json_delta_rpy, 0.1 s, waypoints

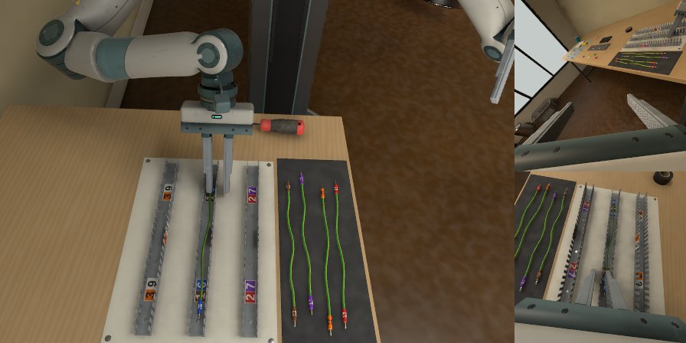R 587 -228 24, 44 -4 -90, -8 -100 0, 22. L 565 342 217, 75 -41 -53, -64 -65 -40, 128. Camera 1031 -210 659, -60 8 -80, 7 100 4

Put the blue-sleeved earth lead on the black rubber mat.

{"right": {"position": {"x": 0.2, "y": -0.6, "z": -2.3}, "rotation": {"roll": 0.1, "pitch": -0.2, "yaw": 0.4}}, "left": {"position": {"x": 0.1, "y": -0.9, "z": -0.2}}}
